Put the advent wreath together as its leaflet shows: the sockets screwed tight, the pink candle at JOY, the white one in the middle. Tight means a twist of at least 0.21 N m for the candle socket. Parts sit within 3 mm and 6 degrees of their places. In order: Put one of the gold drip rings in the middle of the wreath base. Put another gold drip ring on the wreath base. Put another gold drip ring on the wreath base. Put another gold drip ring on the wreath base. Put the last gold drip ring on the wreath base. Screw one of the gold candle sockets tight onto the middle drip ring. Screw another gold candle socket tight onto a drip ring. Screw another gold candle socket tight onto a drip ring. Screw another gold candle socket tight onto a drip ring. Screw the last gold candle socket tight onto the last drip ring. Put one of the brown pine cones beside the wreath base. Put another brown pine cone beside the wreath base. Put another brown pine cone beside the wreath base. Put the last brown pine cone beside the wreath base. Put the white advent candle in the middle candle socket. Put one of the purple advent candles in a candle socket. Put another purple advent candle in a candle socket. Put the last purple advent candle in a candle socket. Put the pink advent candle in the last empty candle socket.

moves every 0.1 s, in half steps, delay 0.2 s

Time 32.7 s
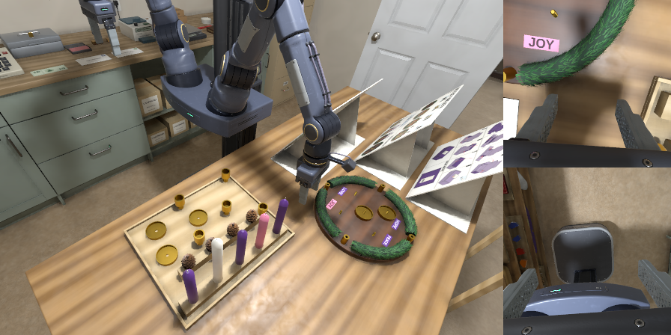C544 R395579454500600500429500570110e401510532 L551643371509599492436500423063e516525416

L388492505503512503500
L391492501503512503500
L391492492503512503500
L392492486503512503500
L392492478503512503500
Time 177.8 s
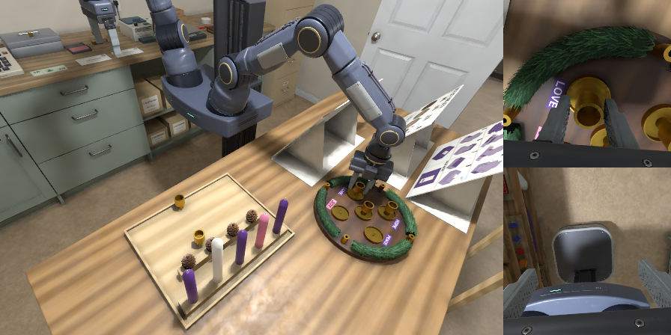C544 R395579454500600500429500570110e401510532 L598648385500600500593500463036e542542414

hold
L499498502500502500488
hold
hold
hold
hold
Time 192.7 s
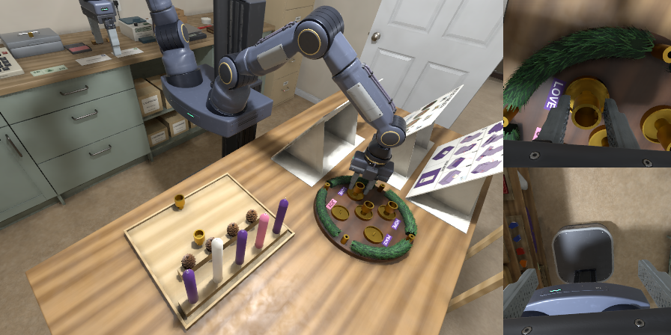C544 R395579454500600500429500570110e401510532 L598649385500600499593500463036e543543413

hold
L500498502500500500487
hold
L499498502
hold
hold
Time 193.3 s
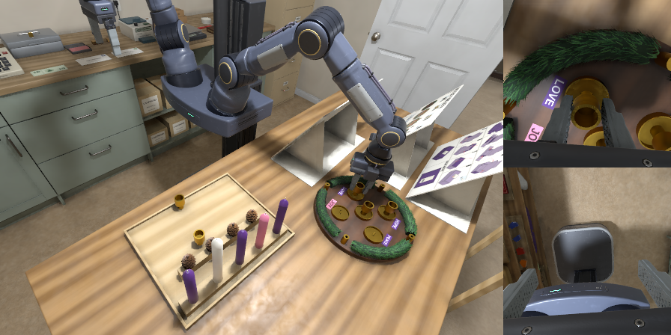C544 R395579454500600500429500570110e401510532 L598649385500600500594500467029e543543413

hold
L500498502500524500500
L500498502500564498500
L500498502500594498500
L500498502500606500500
L500498502500606500500
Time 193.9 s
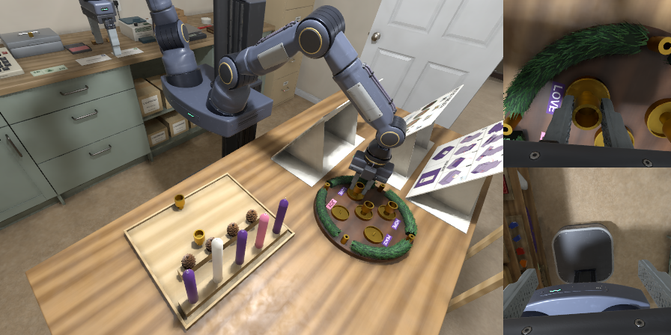C544 R395579454500600500429500570110e401510532 L598649385500600500580500440028e543543414

L499498502500606500500
L499498502500606500500
L499498502498606500500e518498525
L499498502498606500500
L499498504500606500500
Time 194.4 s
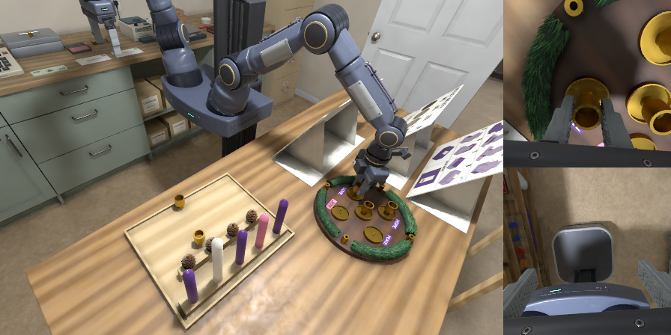C544 R395579454500600500429500570110e401510532 L599649385500600500495500400028e547542418

L499498504500606500500
L499498504500606500500
L499498504500604500500
L499498504500608500500
L499498504500604500500e520502524
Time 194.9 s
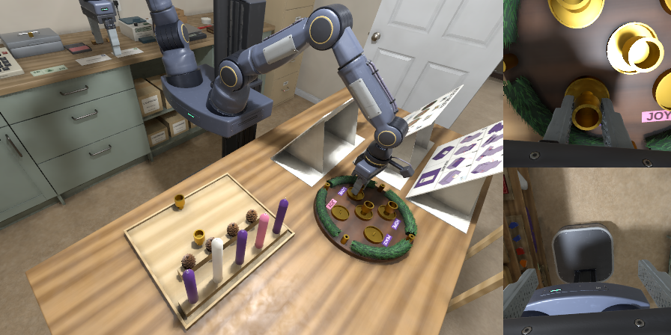C544 R395579454500600500429500570110e401510532 L598649385500600500415500448028e551542424

L501498504500606500500
L501498506500608500500
L501498506498608500500
L501498504498606500500
L501498504500604498500
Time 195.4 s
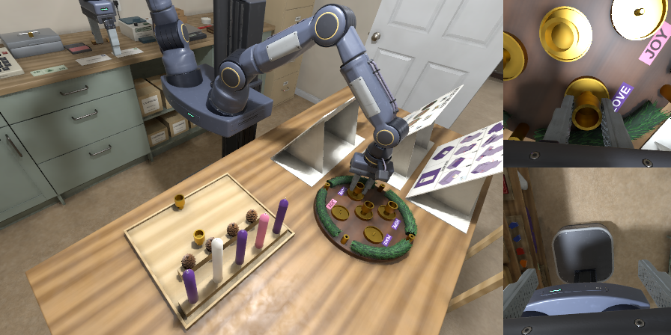C544 R395579454500600500429500570110e401510532 L598649385500600500409500542028e555543429

L501498504500606498500
L501498504500604498500
L503498503500608498500
L503498503500606498500e520512524
L503498503500606498500
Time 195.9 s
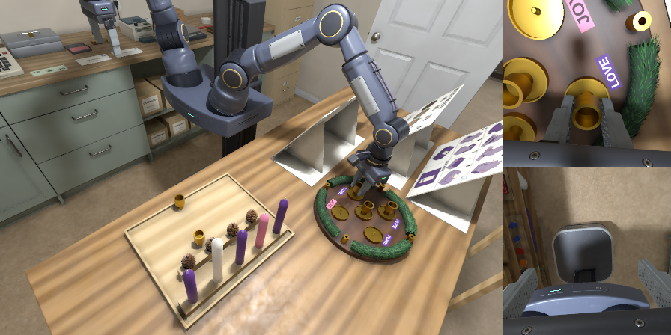C544 R395579454500600500429500570110e401510532 L598649385500600500483500598028e559544434

L503498503498606499500
L503498503498584499500
L502498501498542500500
hold
hold
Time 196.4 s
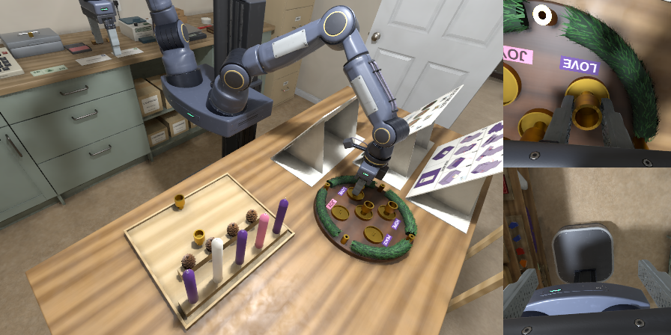C544 R395579454500600500429500570110e401510532 L598649385500600500563500577028e563546439

L502498501500498500510
L502498501500498500508
hold
hold
L499498502498492500500
L499498502498456500500
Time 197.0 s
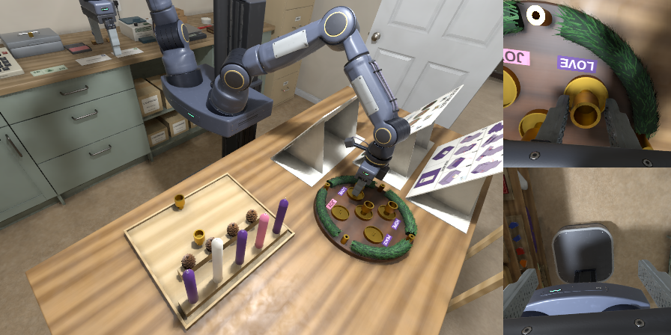C544 R395579454500600500429500570110e401510532 L599649385500600500564500577037e563547439

L499498502500416500500
L496498501500398500500
L498498500500394500500
L499498502500396500500
L500498502500394500500
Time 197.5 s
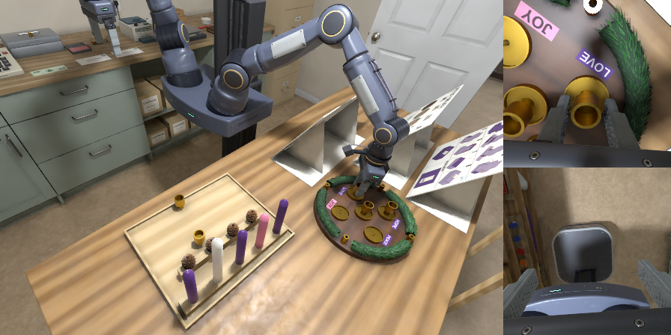C544 R395579454500600500429500570110e401510532 L599649385500600500519500598036e561545437

L499498502500394500500e488496484
L498498500500396500500
L499498502500396500500
L500498502500394500500
L500498502500396502500
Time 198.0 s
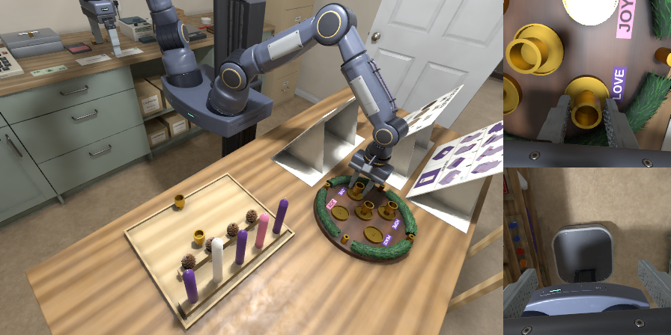C544 R395579454500600500429500570110e401510532 L598649385500600500423500564036e557543432

L500498500500394502500
L499498502500394500500
L499498502500394500500
L499498502500394500500
L500498502500396500500e491500486
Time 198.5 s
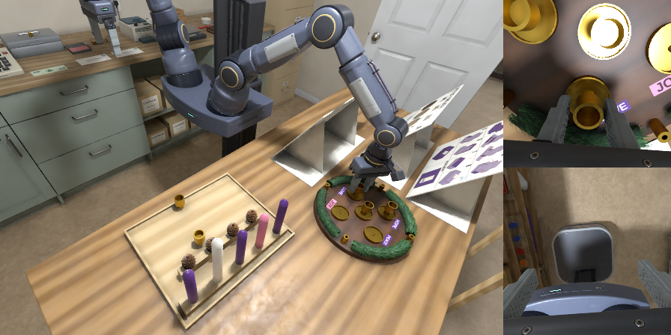C544 R395579454500600500429500570110e401510532 L599649385500600500404500472036e552542426

L500498502500394500500
L500498502500396500500
L498498500498394500500
L499498502498396500500
L499498504500396500500
